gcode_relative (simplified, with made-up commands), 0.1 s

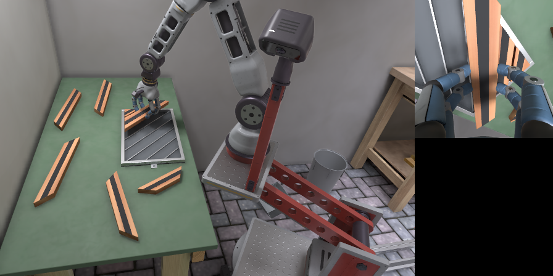R 769 -27 67, 17 -4 -98, 97 -16 18, 39, tips 18 -27 146, 18 28 146, -18 28 146, -18 -27 146. Base. Camera 169 927 767, 24 -77 -59, -92 -37 11

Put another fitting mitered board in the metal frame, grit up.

G91 G1 X-0.5 Y0.6 Z-3.5 A0.2 B0.1 C0.0 S23.8
